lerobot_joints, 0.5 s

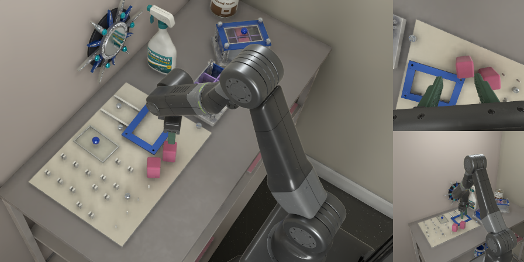R joints 2 43 90 0 47 -30, 542 -83 134, 0 0 -100, -48 88 0, 55. Torso joints 537. Base. Camera 78 642 1445, 26 -49 -83, -82 -57 8
{"j1.pos": 2.1, "j2.pos": 42.7, "j3.pos": 90.3, "j4.pos": -0.2, "j5.pos": 46.8, "j6.pos": -30.4, "grip.pos": 50, "t1.pos": 536.6, "forward.pos": 0.0, "left.pos": 0.0, "turn_left.pos": 0.0}

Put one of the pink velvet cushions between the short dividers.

{"j1.pos": 0.2, "j2.pos": 45.5, "j3.pos": 91.8, "j4.pos": 0.2, "j5.pos": 42.5, "j6.pos": -30.4, "grip.pos": 50, "t1.pos": 536.5, "forward.pos": 0.0, "left.pos": 0.0, "turn_left.pos": 0.0}
